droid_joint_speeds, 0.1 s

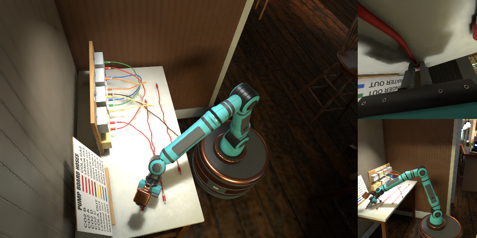R joints -17 15 104 57 32 -79, 835 336 19, 44 60 -67, -80 60 0, 13. Camera 907 649 1229, -28 -52 -81, -94 31 12

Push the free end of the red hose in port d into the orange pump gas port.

[0.07, -0.21, -0.03, -0.39, 0.01, 0.57, 1.00]
